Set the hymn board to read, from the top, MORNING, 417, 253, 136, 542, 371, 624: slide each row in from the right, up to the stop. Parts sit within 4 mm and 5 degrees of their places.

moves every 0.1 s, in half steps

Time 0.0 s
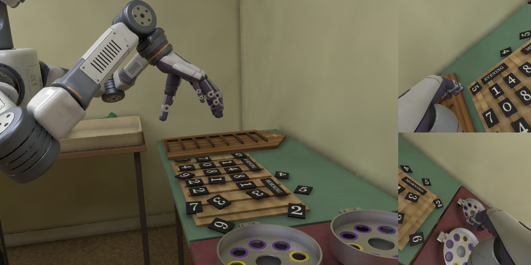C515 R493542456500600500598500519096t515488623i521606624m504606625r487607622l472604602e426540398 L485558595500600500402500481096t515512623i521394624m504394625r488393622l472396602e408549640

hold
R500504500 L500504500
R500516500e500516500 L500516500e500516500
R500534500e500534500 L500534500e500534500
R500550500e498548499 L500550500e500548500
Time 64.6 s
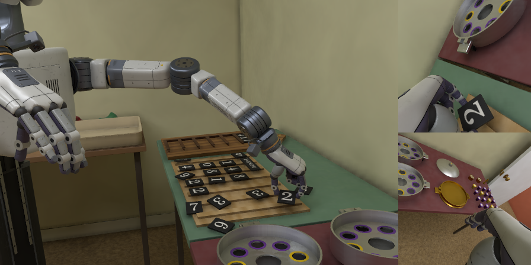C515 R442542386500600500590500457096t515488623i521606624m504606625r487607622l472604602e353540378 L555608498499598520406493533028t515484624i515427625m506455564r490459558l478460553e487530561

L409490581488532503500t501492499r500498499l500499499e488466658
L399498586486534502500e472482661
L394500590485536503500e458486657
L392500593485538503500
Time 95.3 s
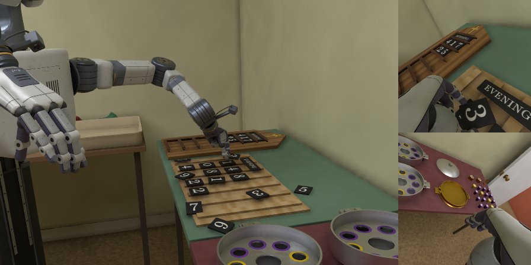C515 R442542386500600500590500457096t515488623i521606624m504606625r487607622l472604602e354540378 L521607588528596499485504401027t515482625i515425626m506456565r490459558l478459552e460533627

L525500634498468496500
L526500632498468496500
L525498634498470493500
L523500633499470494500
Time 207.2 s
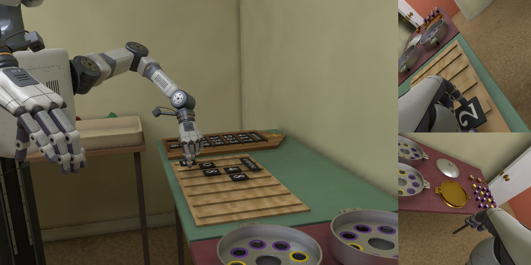C515 R442542386500600500590500457096t515488623i521606624m504606625r487607622l472604602e354540378 L484607571502600500479500598026t515482624i515426625m506456565r490459559l479460553e431517644

L473500634e428458514
L472500633500502503500e428474514
L471500630
L470502632
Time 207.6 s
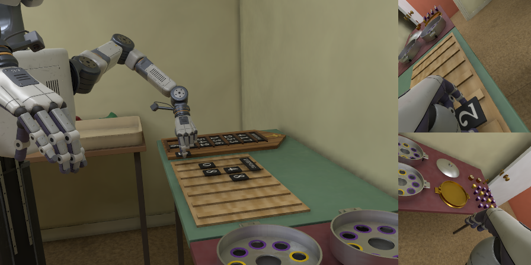C515 R442542386500600500590500457096t515488623i521606624m504606625r487607622l472604602e354540378 L479607597501600500480500598027t515482624i515426625m506455564r490459558l479459552e417510646

L470502632
L474506624
L475512615
L480524586e482526506
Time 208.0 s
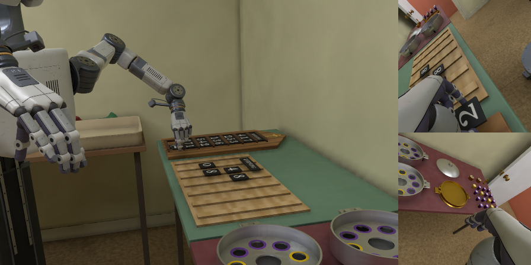C515 R442542386500600500590500457096t515488623i521606624m504606625r487607622l472604602e354540378 L473608622501600500480501598027t515482624i515426625m506455564r490459558l479459552e409510647

L489534560
L495536529
L499528512e506518502
L499514502
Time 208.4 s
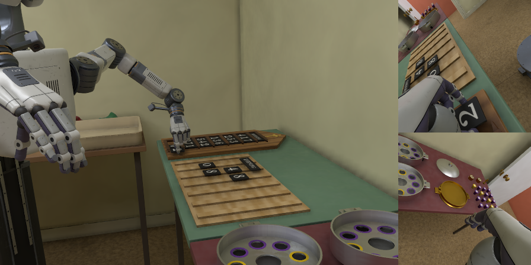C515 R442542386500600500590500457096t515488623i521606624m504606625r487607622l472604602e354540378 L471614630500600500480500598027t515482624i515426625m506455564r490459558l479459552e408515648

L500504500
hold
L500502500
hold
Lt501496500i500504500
L499500502500498500500t500499500i500499500
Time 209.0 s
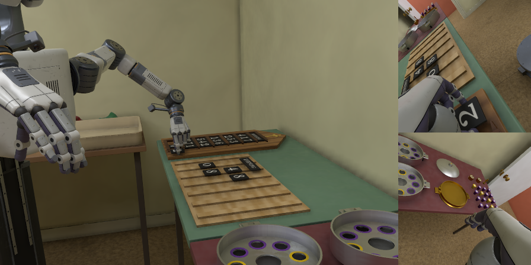C515 R442542386500600500590500457096t515488623i521606624m504606625r487607622l472604602e354540378 L471615630500600500480500598027t515483624i515426625m506455564r490459558l479459552e408515648

L499500504t500502500i500498500
L499500504t500504500i500496500
L499496512509500502500t500507500i500493500m500501502r500500502l500500502
L498492522519502505500t500505500i500492500m500501505
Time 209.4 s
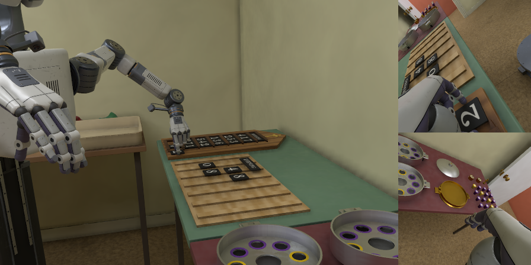C515 R442542386500600500590500457096t515488623i521606624m504606625r487607622l472604602e354540378 L471615632500600501479499598033t515487624i515421625m506456565r490459558l478459553e408515648

L495492539522502504500i500495500m500500506r500501506l500502505
L489496560516502502500i500499500m500500506
L484498576509500502500m500500505r500501505l501501504
L483500583i500501500r500500502
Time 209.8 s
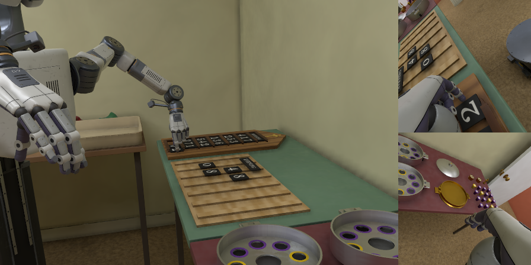C515 R442542386500600500590500457096t515488623i521606624m504606625r487607622l472604602e354540378 L469613643498599513480487597038t515490624i515416625m506456573r490460564l478461558e407512648

L485500574r500500502l501500502
L490500555
L494500533
hold
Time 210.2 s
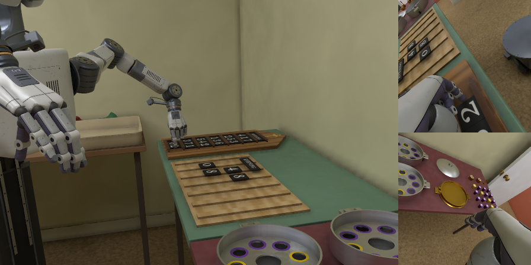C515 R442542386500600500590500457096t515488623i521606624m504606625r487607622l472604602e354540378 L467613654498599513480487597038t515490624i515417625m506456574r490460566l479461560e407514648

hold
L500500500
hold
L501498498
L505488491
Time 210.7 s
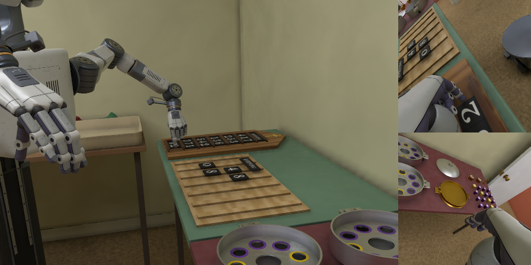C515 R442542386500600500590500457096t515488623i521606624m504606625r487607622l472604602e354540378 L467613655498599513480487597038t515490624i515417625m506456574r490460566l479461560e407514648

L511476476
L527470450
L546470425498500499500
L562482409496500499500
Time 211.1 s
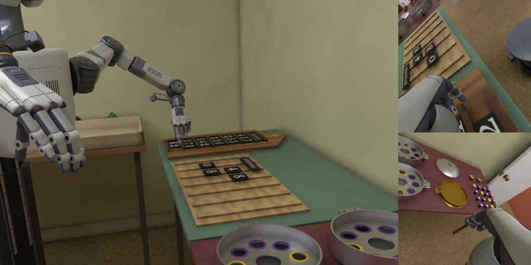C515 R442542386500600500590500457096t515488623i521606624m504606625r487607622l472604602e354540378 L473607644498599513480487597038t515490624i515417625m506456574r490460566l479461560e407512648

L570492398496500499500
L574500393496500499500
L575500391494500498500
L574500396494498498500
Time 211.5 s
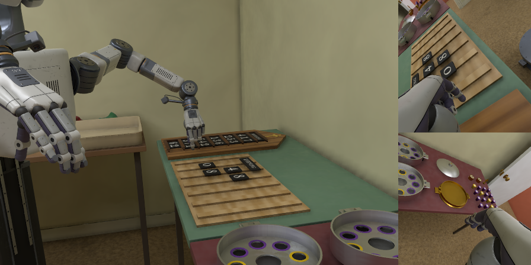C515 R442542386500600500590500457096t515488623i521606624m504606625r487607622l472604602e354540378 L488607623499600509480491598038t515490624i515417625m506456574r490460566l479461560e417515647

L574498396
L576500394497498498500
L574500393494500498500
L576500394494500498500
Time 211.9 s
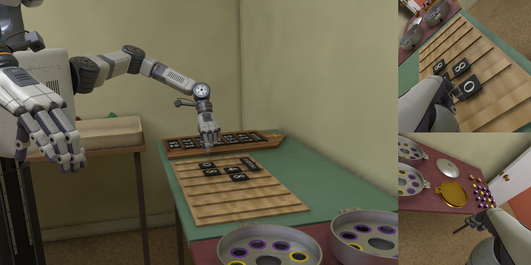C515 R442542386500600500590500457096t515488623i521606624m504606625r487607622l472604602e354540378 L503607602499600506479494598038t515490624i515417625m506456574r490460566l479461560e430521645

L576500394
L574500396497498498500
L573502397495498496500
L564508408
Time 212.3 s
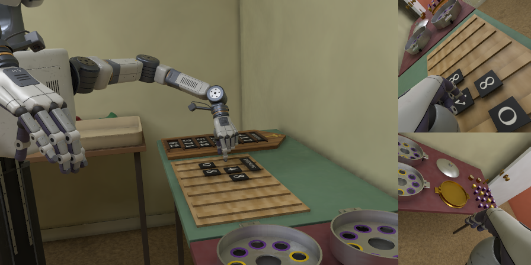C515 R442542386500600500590500457096t515488623i521606624m504606625r487607622l472604602e354540378 L518607581500600504478496598038t515490624i515417625m506456574r490460566l479461560e445530638

L553518422497500498500
L536524447
L519524472498500499500
L507516491
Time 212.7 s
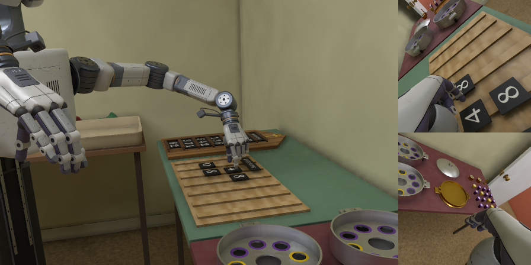C515 R442542386500600500590500457096t515488623i521606624m504606625r487607622l472604602e354540378 L524612571501600503478497598038t515490624i515417625m506456574r490460566l479461560e454537631

hold
hold
hold
L497516500t500495500i500505500
L497530500500500497500
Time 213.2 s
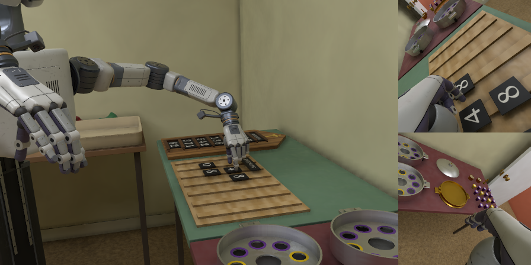C515 R442542386500600500590500457096t515488623i521606624m504606625r487607622l472604602e354540378 L524613571501600503478498598036t515489624i515418625m506456574r490460566l479461560e454537631

L498528499i500505500
Lt500496500i500505500
Lt500496500i500505500
Li500505500
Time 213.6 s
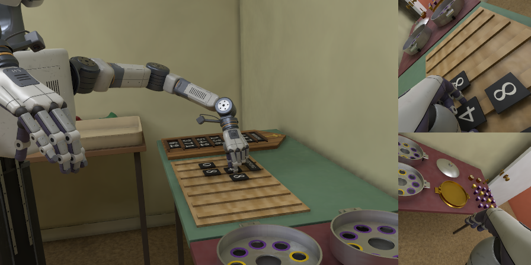C515 R442542386500600500590500457096t515488623i521606624m504606625r487607622l472604602e354540378 L524616571502600502478498598028t515484624i515425625m506456574r490460566l479461560e455538631

Lt500499500i500502500
L500496503t500495499i500505499m500500499r500500498l500500499
L499484504t501493499i501507499m500500497r500500497l500500497
L493470509t501492499i501508499l501500497
L473458527t500492499m500500497r500500497
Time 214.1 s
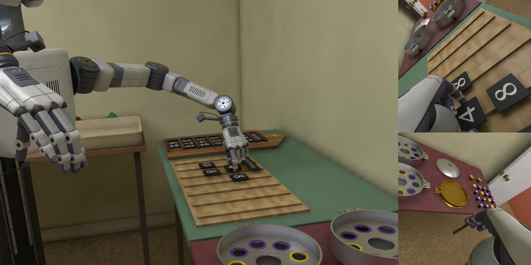C515 R442542386500600500590500457096t515488623i521606624m504606625r487607622l472604602e354540378 L524614572502600502478498598027t515483624i515426625m506456571r490460564l479461557e453537632

L453454550m500500497r500500497l501499497
L432468577499500502500m500500497
L418484591m500500497r500500497l500500498
L411496600m500500497r500499497l500499498
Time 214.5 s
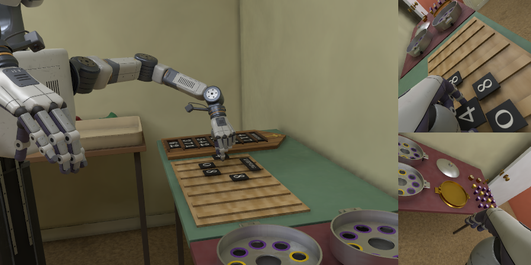C515 R442542386500600500590500457096t515488623i521606624m504606625r487607622l472604602e354540378 L512607585502600502478498598026t515483624i515426625m506456568r490460560l479460554e441528640

L410500602499502502500e417448534
L411500600m500499498
L411500600498502503500
L411500600r500499499l500499499
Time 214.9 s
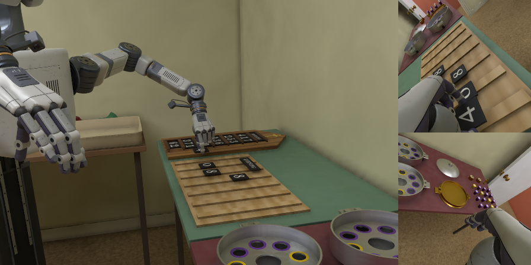C515 R442542386500600500590500457096t515488623i521606624m504606625r487607622l472604602e354540378 L494607605502600501479499598027t515483624i515426625m506455565r490459558l479459553e424517646

L413502602499502502500
L416506597
L425512586499502502500
L441524566
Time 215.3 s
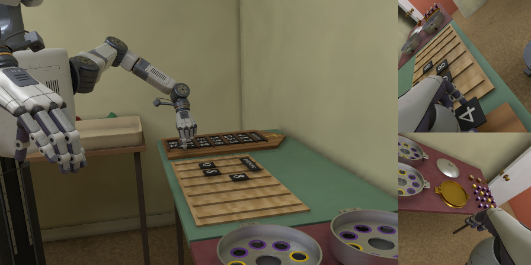C515 R442542386500600500590500457096t515488623i521606624m504606625r487607622l472604602e354540378 L477608624501600500480500598027t515483624i515426625m506455565r490458558l478458552e410512648

L460534545
L479536524e495520503
L493528509e499526504
L499514502
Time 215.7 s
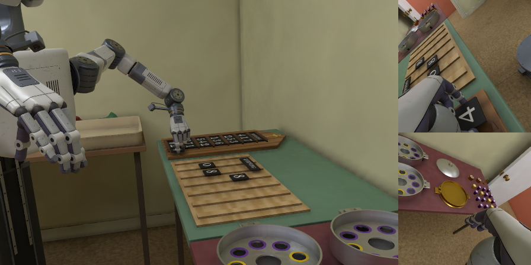C515 R442542386500600500590500457096t515488623i521606624m504606625r487607622l472604602e354540378 L471614630501600500481500598027t515483624i515426625m506455565r490458558l478458552e408515648

L500504500
hold
hold
hold
L499500502t500496500i500504500
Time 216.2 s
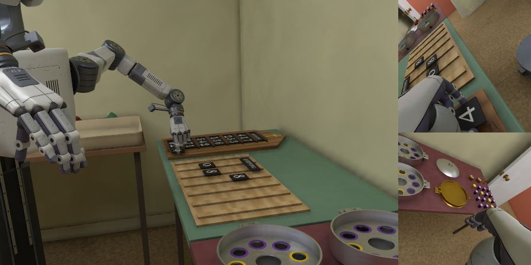C515 R442542386500600500590500457096t515488623i521606624m504606625r487607622l472604602e354540378 L471615630500600500480500598027t515483624i515426625m506455565r490458558l478458552e408516648

L499500504t500501500i499500500
L499500504t500502500i500498500
L499498507503498500500t500504500i500496500
L498494519513500503500t500507500i501492500m500501502r500500502l500501501
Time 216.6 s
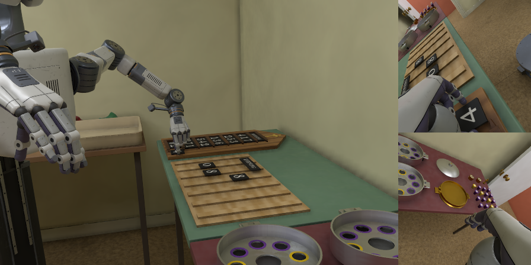C515 R442542386500600500590500457096t515488623i521606624m504606625r487607622l472604602e354540378 L471614632500600501480499598032t515486624i515422626m506455565r490458558l478458552e407516648

L494492533522500504500t500505500m500501505r500502503l500502504
L490494555519500505500t500502500i500496500m500501507r500501506l500501503
L486496570513500503500m500500506l500500503
L487498569i500501500m500500504r500500504l500500503
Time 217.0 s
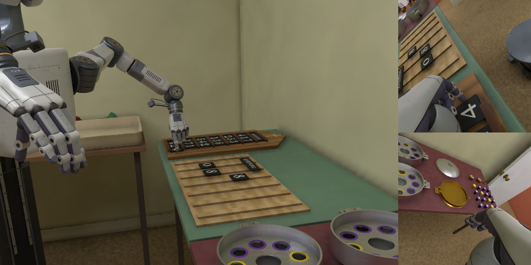C515 R442542386500600500590500457096t515488623i521606624m504606625r487607622l472604602e354540378 L469613643498599513480487597038t515489624i515416626m506456572r490460563l478460556e407513648

L491500554l500500502
L495500529m500500501r500500502l500500502
hold
L499500502l501501502
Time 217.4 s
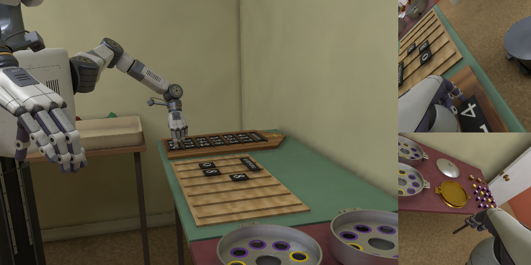C515 R442542386500600500590500457096t515488623i521606624m504606625r487607622l472604602e354540378 L468613648498599513481487597037t515489624i515417626m506456574r490460566l478460558e406514648

hold
hold
hold
L501486496
L501468488i500502499
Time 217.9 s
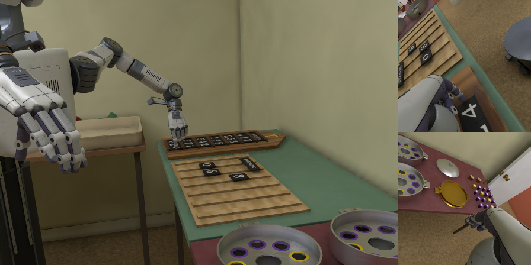C515 R442542386500600500590500457096t515488623i521606624m504606625r487607622l472604602e354540378 L468611648498599513481487597037t515489624i515417626m506456574r490460566l479461560e406513648

L499444472
L496430456
L489430433497500500500i500499500
L483440415496500499500i500499501e461458488
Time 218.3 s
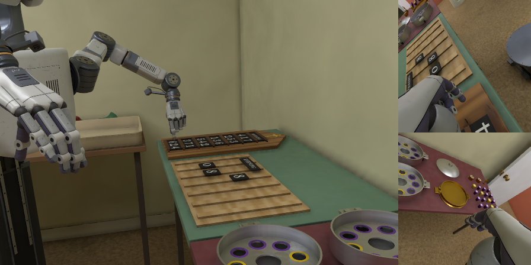C515 R442542386500600500590500457096t515488623i521606624m504606625r487607622l472604602e354540378 L467599638498599512481487597037t515489624i515418625m506456574r490460566l479461560e400507647

L477452400496500499500e463460486
L474460393493500499500e466462486
L473464392493500499500
L473466392493500499500
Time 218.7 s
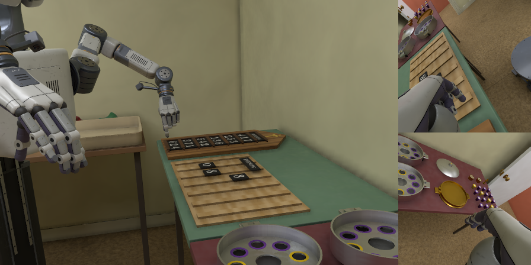C515 R442542386500600500590500457096t515488623i521606624m504606625r487607622l472604602e354540378 L462591617499600509481491598037t515489624i515417626m506456574r490460566l479461560e393499644

L478472411
L482480435496500499500
L490490464
hold
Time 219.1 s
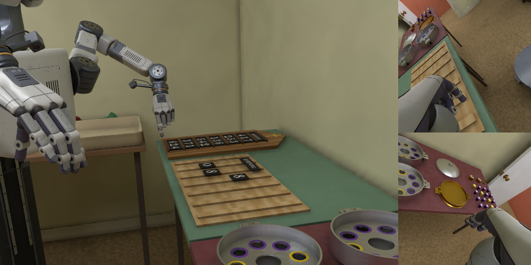C515 R442542386500600500590500457096t515488623i521606624m504606625r487607622l472604602e354540378 L458587605499600507480493598037t515489624i515417626m506456574r490460566l479461560e390496642

hold
hold
hold
hold
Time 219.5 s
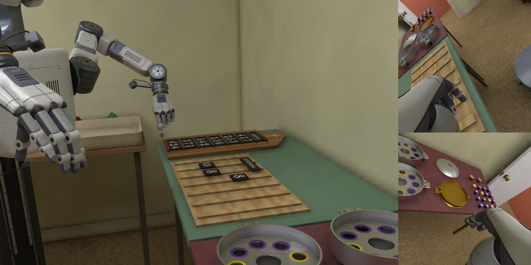C515 R442542386500600500590500457096t515488623i521606624m504606625r487607622l472604602e354540378 L459587605499600507481493598037t515489624i515417626m506456574r490460566l479461560e390496642

hold
hold
hold
hold
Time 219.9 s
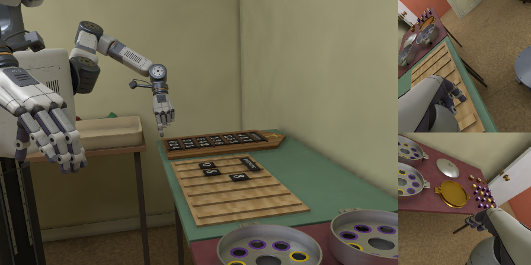C515 R442542386500600500590500457096t515488623i521606624m504606625r487607622l472604602e354540378 L459587605499600507481493598037t515489624i515417626m506456574r490460566l479461560e390496643

done
